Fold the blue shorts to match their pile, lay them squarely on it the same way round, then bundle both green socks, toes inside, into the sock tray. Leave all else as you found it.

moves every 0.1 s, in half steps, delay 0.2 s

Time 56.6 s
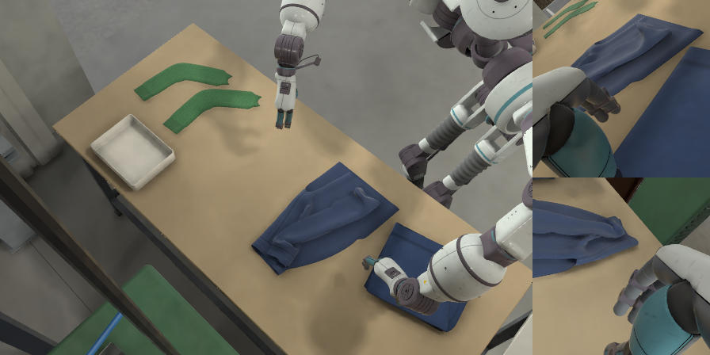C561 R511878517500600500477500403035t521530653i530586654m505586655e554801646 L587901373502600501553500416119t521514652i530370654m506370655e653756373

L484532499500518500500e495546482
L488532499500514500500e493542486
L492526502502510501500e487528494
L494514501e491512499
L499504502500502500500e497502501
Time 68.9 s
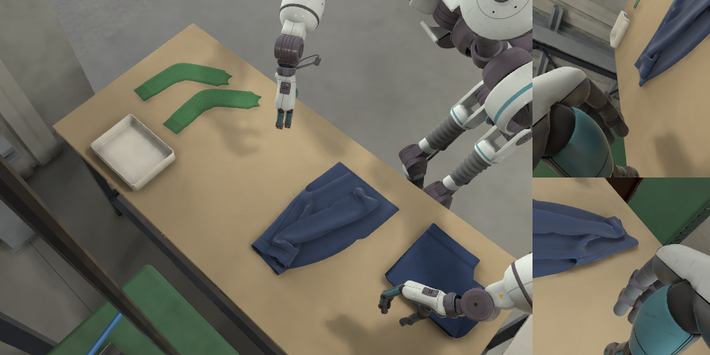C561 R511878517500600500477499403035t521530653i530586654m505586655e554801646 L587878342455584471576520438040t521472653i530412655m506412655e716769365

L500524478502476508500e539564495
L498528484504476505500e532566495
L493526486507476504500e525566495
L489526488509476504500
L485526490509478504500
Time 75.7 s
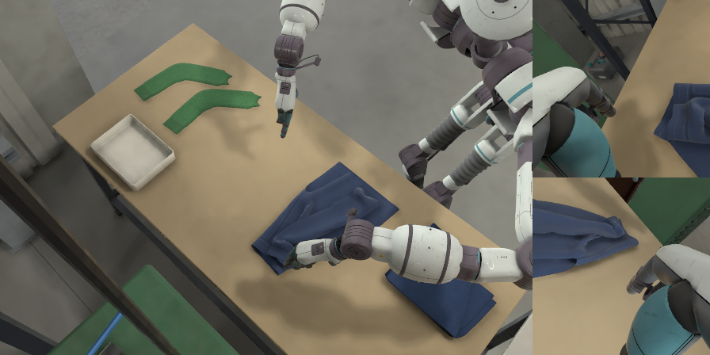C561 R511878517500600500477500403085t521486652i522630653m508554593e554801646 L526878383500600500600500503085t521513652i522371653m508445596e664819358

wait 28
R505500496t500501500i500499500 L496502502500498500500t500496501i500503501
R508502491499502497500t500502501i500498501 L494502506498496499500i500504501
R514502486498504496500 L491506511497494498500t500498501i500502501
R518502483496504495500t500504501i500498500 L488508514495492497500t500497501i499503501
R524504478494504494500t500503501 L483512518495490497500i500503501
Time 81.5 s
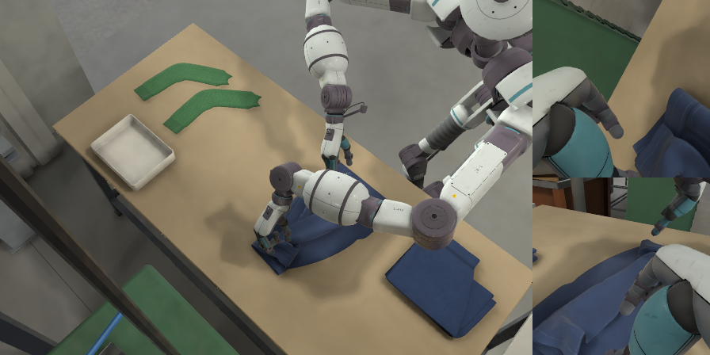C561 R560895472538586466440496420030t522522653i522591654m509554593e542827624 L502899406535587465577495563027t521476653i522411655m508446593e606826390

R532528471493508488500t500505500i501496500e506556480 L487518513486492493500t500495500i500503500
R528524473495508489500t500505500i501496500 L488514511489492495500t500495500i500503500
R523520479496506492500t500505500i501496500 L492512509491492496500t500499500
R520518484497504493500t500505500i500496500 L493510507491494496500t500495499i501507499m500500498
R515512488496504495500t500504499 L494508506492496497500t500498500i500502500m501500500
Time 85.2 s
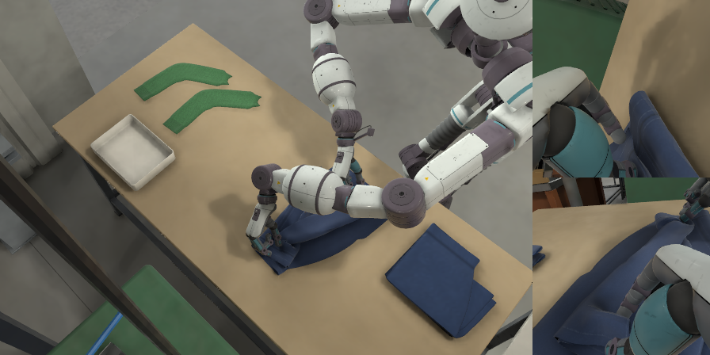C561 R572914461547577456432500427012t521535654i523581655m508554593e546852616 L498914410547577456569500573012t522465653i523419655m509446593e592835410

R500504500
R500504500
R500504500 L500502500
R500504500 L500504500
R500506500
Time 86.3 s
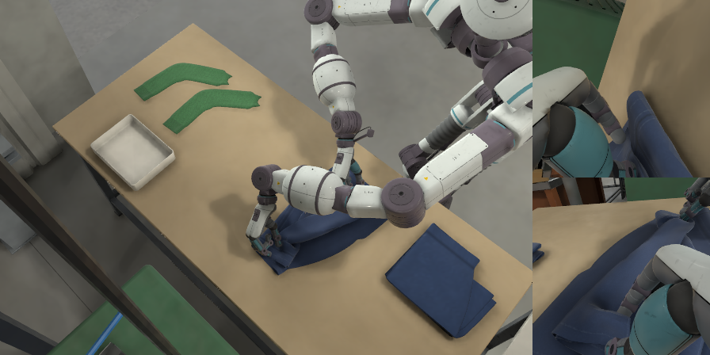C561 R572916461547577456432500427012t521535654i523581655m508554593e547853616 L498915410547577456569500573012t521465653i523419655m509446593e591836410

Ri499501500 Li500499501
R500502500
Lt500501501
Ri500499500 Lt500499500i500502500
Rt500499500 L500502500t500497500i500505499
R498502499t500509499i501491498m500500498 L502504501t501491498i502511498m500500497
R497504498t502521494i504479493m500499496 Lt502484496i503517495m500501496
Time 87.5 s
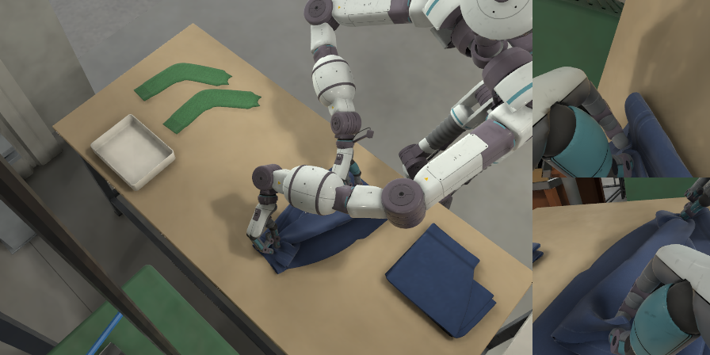C561 R571916460547577456432500427000t522547650i525568651m509554589e546854615 L498916410547577456569500573000t520453651i525432652m509446588e592836410

Rt503526489i505474488m500500496 L501504503t505473488i505527487m500500496
R498502499t503527489i505473488m500500496 L502504501t505472488i506528486m500500496
R498504499i505473487m500500496 L502504501m500500497
Rt503528488m500501497 Lm500499497
Rt503529488i505472487 L500502500t505472488i506529486
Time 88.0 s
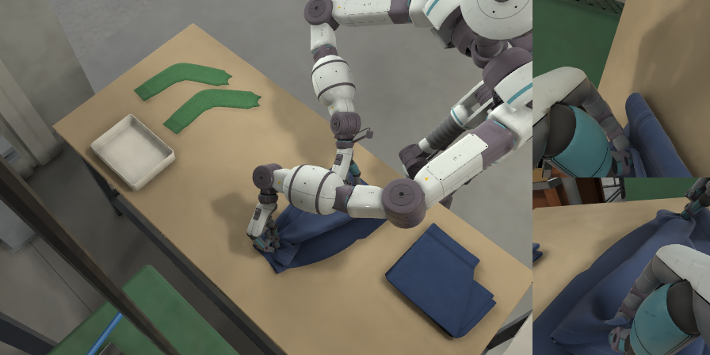C561 R571916460547577456432500427000t522547651i525568652m509554583e546854615 L498916410547577456569500573000t521453651i525432653m509446582e592836410

Rm500502499 Lm500499499
Ri505471486 L500504500t505471488
Rt503530487
Ri506470486 Li506530486
hold
Lt505470487
Rt503532486i506470485 Li506531485
Lt505469486
Lt505468486
Li506531484
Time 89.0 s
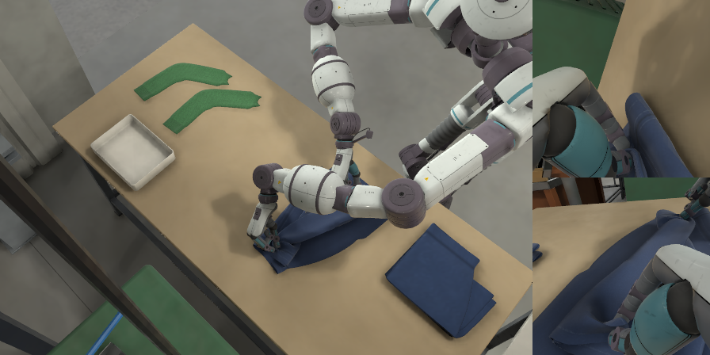C561 R571916460547577456432500427000t522547652i525567654m509556579e546854615 L498915411547577456569500573000t520453652i525433654m509445579e592836410

L501504498
R501500498501500503500 L501502498502500501500
R501496498502500504500 L501500498502500504500i506532484
R501488498506500506500 L501494498506500506500
R500482500509500508500 L501490498509500508500
R502474501511500512500 L501484496512500511500t505467486
R502468501513500516500 L501482498514500514500
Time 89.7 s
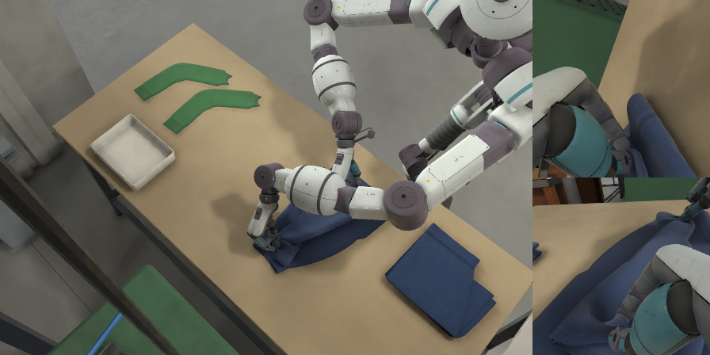C561 R571915460545579458432500427000t522547652i525568654m509556579e546853615 L498914411544579458569501573000t520453652i525433654m509445579e593835408

R501462503517500518500 L499476497517500518500
R501458503520500520500 L501476498520500520500i506533483
R499456504522500522500e471452461 L499472497522500522500t505467485
R498454506522500522500e470448458 L499474497522500522500
R498454506522500522500e471448457 L497472498520500520500
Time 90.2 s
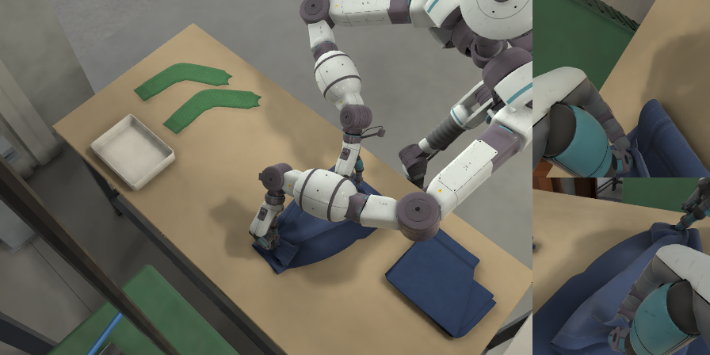C561 R570906461532590470432499427000t522547652i525568654m509556579e542847610 L498909411532590470569500573000t520453652i525432654m509445579e600834398

R497456508522500522500e473450453 L497476501520498520500
R497456508522500522500e474448452 L494472501522500522500
R494456508522500522500e476450453 L497476501522500522500
R493456510522500522500e479446452 L494474501521500523500
R492456512522500522500e480444453 L495478504519500522500
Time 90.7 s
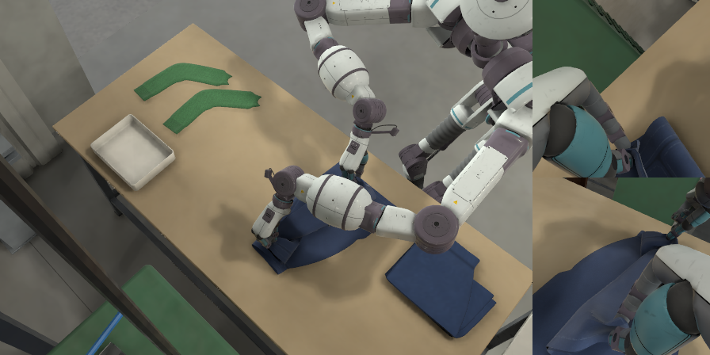C561 R569895464514598486431499427000t522547652i525568654m509556579e535835599 L496903412514598487569500573000t520453652i525433654m509445579e610833388

R488456514522500522500e484442456 L491476506520500520500
R486458517522500522500e486444460 L490478508522500522500
R485458519522500522500e488442461 L487476508521500523500
R485458519522500522500 L487480508521500523500
R483456518522498522500 L486478510522500522500e528508483
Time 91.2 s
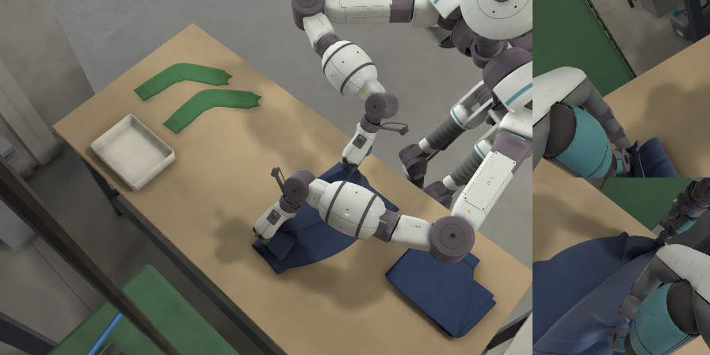C561 R566885468496600502431499427000t522547652i525568654m509556579e531821588 L494897414497600503568500573000t520453652i525433654m509445579e619835381

R482458519522500522500 L486478510522500522500e527506484
R481460521522500522500 L486476510519500522500
R481460521522500522500 L486480510519500522500
R481458521522500522500 L486478510521500523500
R483458522522500522500e502444468 L486476510522500522500
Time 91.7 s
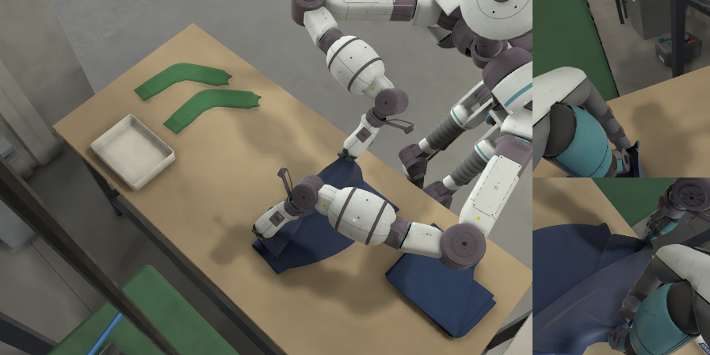C561 R560873475476595521432499427000t522547652i525568654m509556579e529807580 L489891417477595522568500573000t520452652i525433654m509445579e626837377

R483458522522500522500e505444467 L486476510522500522500
R480458523522500522500e508430469 L485478512521500523500
R480458523522502522500e513410466 L482476512521500523500
R479458524522502522500e517398468 L484478513521500523500
R482462524521500519500e524396471 L484476513520500520500
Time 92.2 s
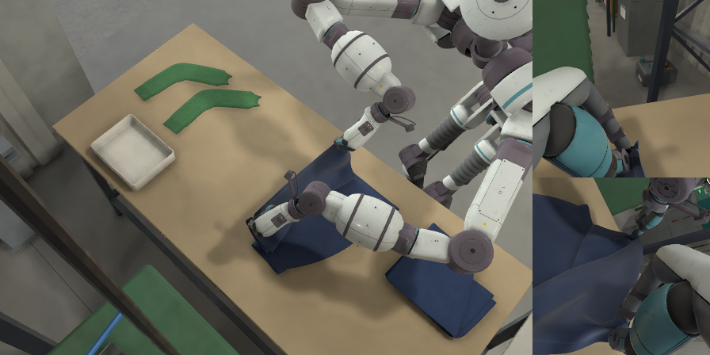C561 R554862481459583537432499427000t522547652i525568654m509556579e530793573 L484884421459583538568500573000t520453652i525433654m509445579e632842375

R480466523518500517500e528404476 L487482513517500518500
R485470519514500514500e530408477 L486482510513500516500
R486476517511500512500e533418476 L489490509511500512500
R489482512511500509500e528432480 L489488505509500511500
R492486509507502507500e523448484 L492492504507500507500
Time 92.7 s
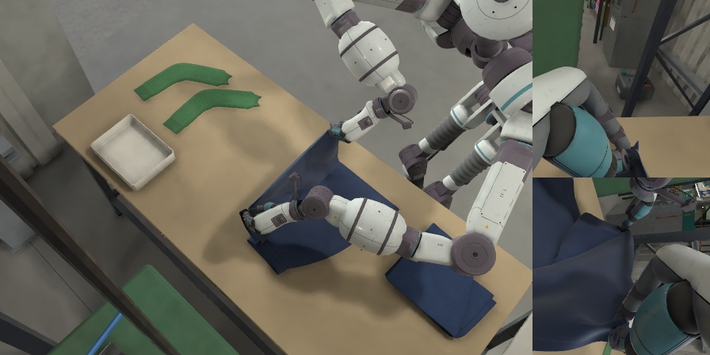C561 R549853487447569549432500427000t522547652i525568654m509556579e536768567 L480879425448569550569500573000t520453652i525433654m509445579e635847375

Ri506469484e512474489 L496500502504500505500
R501496503 L497498501
hold
hold
hold
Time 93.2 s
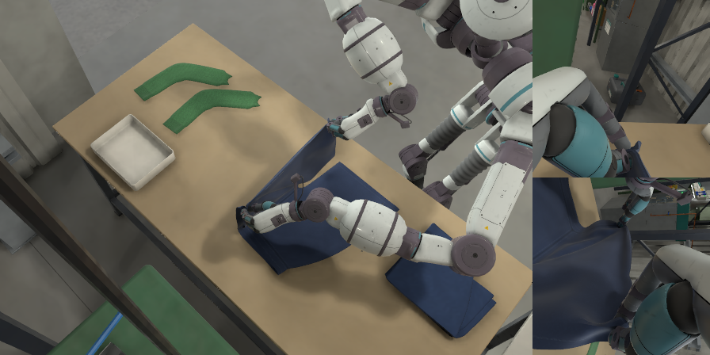C561 R547850489444564552431499427000t522547652i525568654m509556579e541757564 L479877426444564553569500572000t520453652i525433654m509445579e636849376

hold
hold
hold
hold
hold
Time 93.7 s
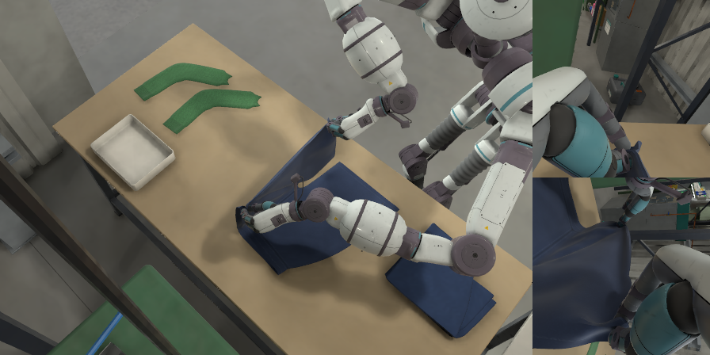C561 R547850489444564552431499427000t522547652i525568654m509556579e541757564 L479877426444564553569500572000t520453652i525433654m509445579e636849376

hold
hold
hold
hold
hold
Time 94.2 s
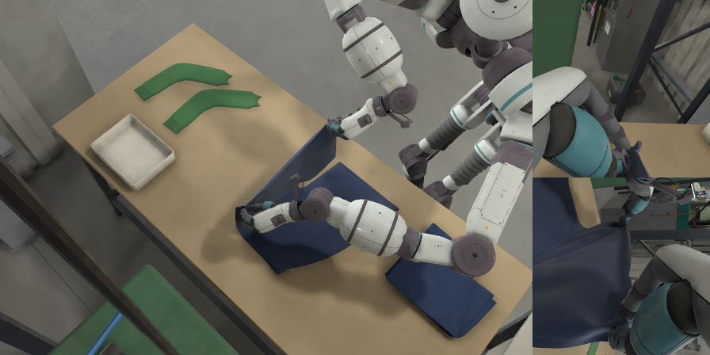C561 R547850489444564552431499427000t522547652i525568654m509556579e541757564 L479877426444564553569500572000t520453652i525433654m509445579e636849376

hold
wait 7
R505502496 L501502498
R508506491 L504504498
R513508487502500501500 L509508497501498498500
R518510483e504498464 L512510493
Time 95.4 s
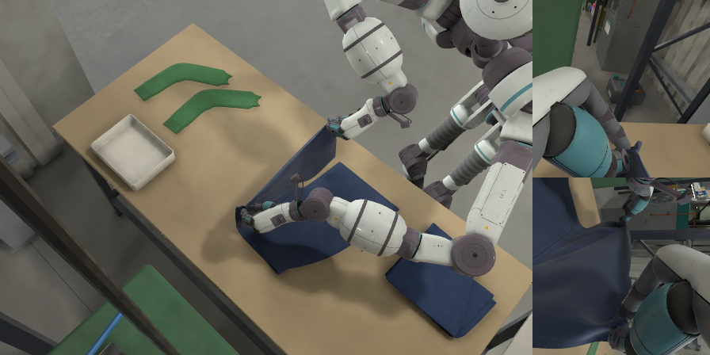C561 R547850489444564552431499427000t522547652i525568654m509556579e541757563 L479877426444564553569500572000t520453652i525433654m509445579e636849376

R523514479503498499500e515484452 L513512492
R524518478e523474443 L514514490
R525524476e518490440 L516516487500498500500
R527530474500500500500e506512444 L515520484502498501500
R527536474e499528447 L511522483
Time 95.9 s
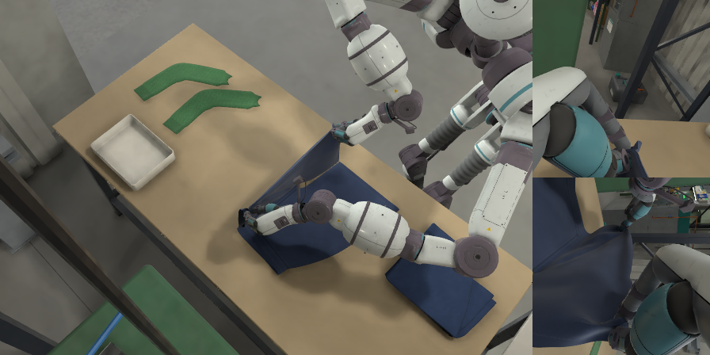C561 R551853485443563553432500427000t522547652i525568654m509556579e543755553 L482879425444564553568500573000t520453652i525433654m509445579e639850375

R525538476e502528446 L510520485501500503500
R524540478 L511520483502500504500
R524540478 L513520484
R525536476 L513518484
R527536477 L513520487502500501500
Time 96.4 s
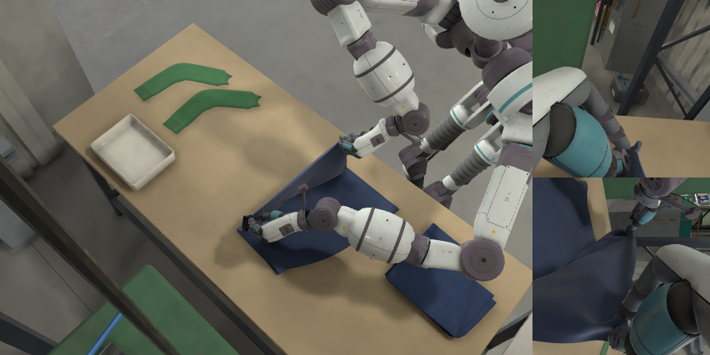C561 R558862478443563553432500427000t522547652i525568654m509556579e544760539 L485884421443563553568500574000t520453652i525433654m509445579e644853373

R527536477 L514522486
R525536476e510528449 L514518486502500501500e519500493
R527534474e510530452 L514518486502500501500e519500493
R527534474e500552460 L514518486e518504495
R528536476e490576472 L516524487502500501500e519508496
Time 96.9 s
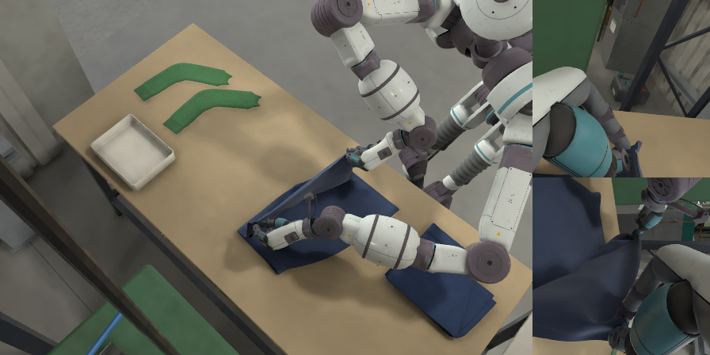C561 R564872472443563553432500427000t522547652i525568654m509556579e546769527 L488889417442561554568499574000t520452652i525433654m509445579e648855372

R525536476e488586478 L513518487
R525536476e489590481 L513518487501500503500
R527536474e496590478 L513518487501500503500
R528538476e499574476 L516526487502500501500
R527532474 L513512484503500502500
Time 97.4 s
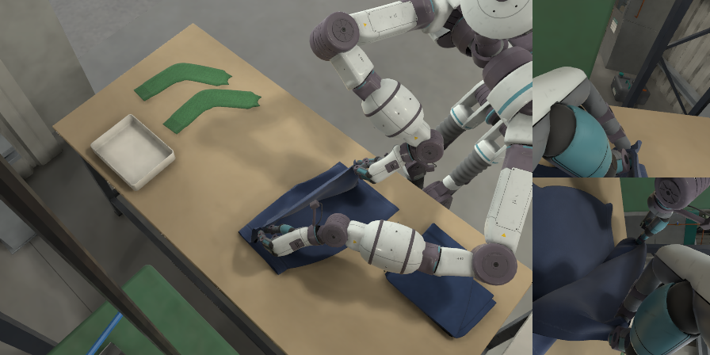C561 R571880466443563553432500427000t522547652i525568654m509556579e544786519 L492893414441560554568500574000t520452652i525433654m509445579e653855371

R527534474 L516518487
R527534474 L515518488502500501500
R527536474e525526459 L515518488501500503500
R527536474e524524461 L515518488
R527534474e525526462 L517518489502500501500
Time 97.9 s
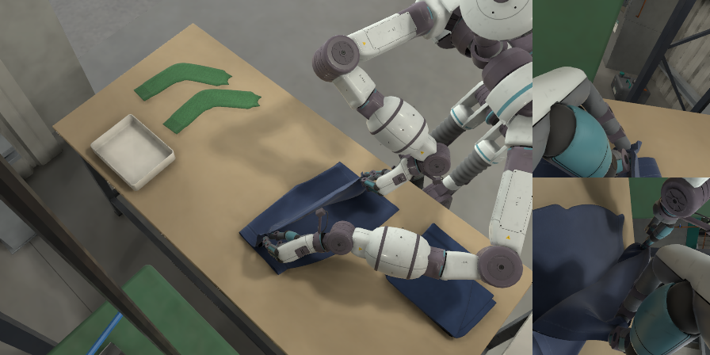C561 R578890459443563553432500427000t522547652i525568654m509556579e547800511 L496899411441558556568499573000t520452652i525433654m509445579e657858370

R528536476e523530465 L518522491502500501500
R527532474 L517516489503500502500
R528534476 L518520491
R529534474 L517518489503500502500
R528532473 L517516489
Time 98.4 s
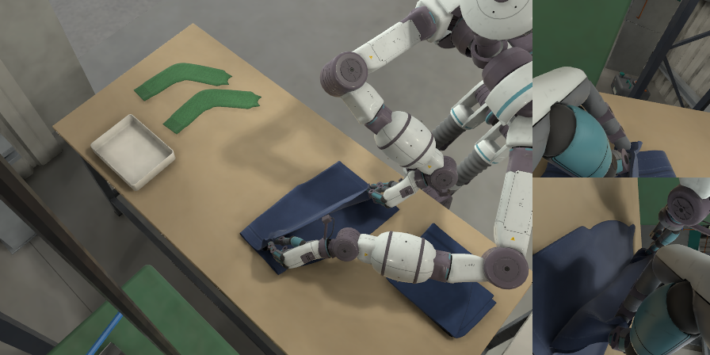C561 R584898453443563553432500427000t522547652i525568654m509556579e553806502 L500904408440556556568500573000t520452652i525433654m509445579e662860370

R525530476 L517518489501500503500
R522526478e521516476 L516514491501500503500
R519522482 L513514494
R517516485 L511510495502500501500
R514512490 L508506496
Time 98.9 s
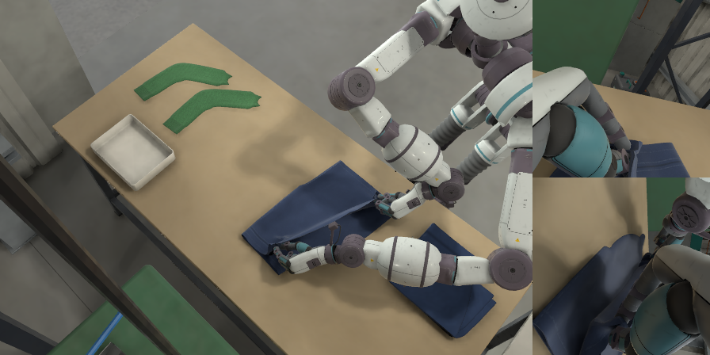C561 R591906447443563553432501427000t522547652i525568654m509556579e559814495 L505908405439554557568500573000t520452652i525433654m509445579e667862370

R507510493 L505506496502500501500
hold
hold
hold
hold
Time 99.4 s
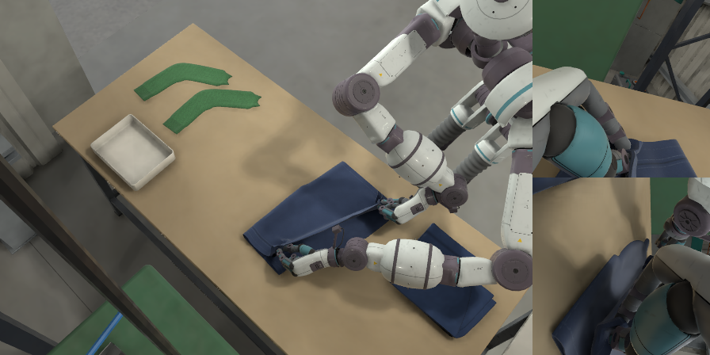C561 R593910444443563553432500427000t522547652i525568654m509556579e562817492 L507910404438553558568500573000t520452652i525433654m509445579e669863370

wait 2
R504502498 L504502498
R506504494 L506504494502500501500
R511508491498500499500 L508508491
R512510489 L511512488502500504500
R513512487 L513512487
R513510487498500499500 L513514487
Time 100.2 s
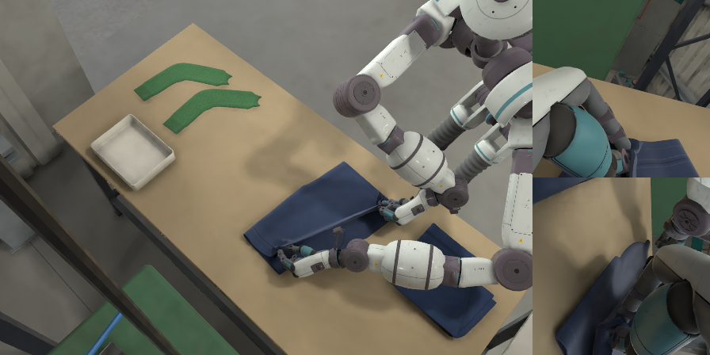C561 R594910443443563553432500427000t522547652i525568654m509556579e563817491 L507910404438553558568499573000t520452652i525433654m509445579e670863370

R512508489 L509508489501500503500
R509506494i506469485 L507508493i506532484
R504504498t502520492i503481491m500500502 L503504495502500501500t504479491i503520490m500500503
Rt500497499i499504499m500497506 Lt502503499i499496499m500502508
Rt499480502i497521501m500499509 Lt501521501i497479500m500501510
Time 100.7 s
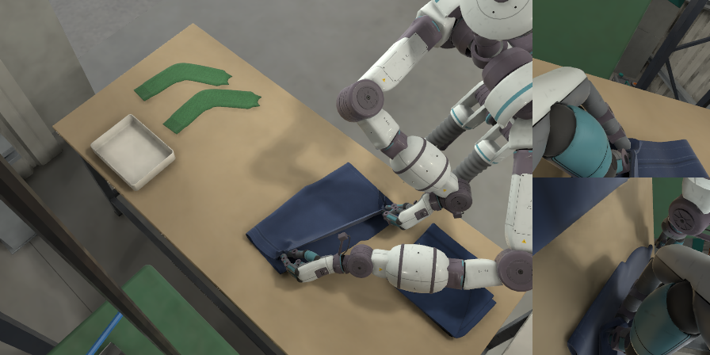C561 R597913440444564552432500427000t522547652i525568654m509556579e565820489 L510913401437551559568500573000t520452652i525433654m509445579e674865370

Rt499476502i497523501m500499511 Lt502524502i497475501m500500506
Rt500479502i498520501 Lt501521501i497479501m500500503
Rt500492500i499507500 Lt501508500i499492500m500500503
Rt500499500i500501500m500500502 Lt500501500i500499500
Ri500498500 Lt500498500i500502500m500500504
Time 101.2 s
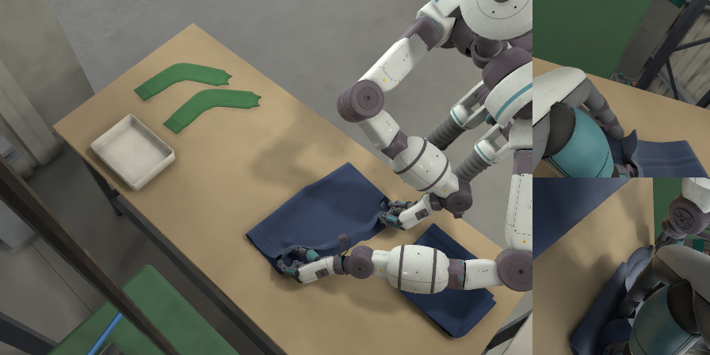C561 R598913440444564552432500427026t521526653i522591655m509554591e565820489 L510913400437550559568500573027t521474653i522409655m509446589e674864370

hold
Rt500501500
hold
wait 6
R508498491498502496500e497514505 L510498492498500499500
R517496485494502494500e498524506 L519496482496500495500
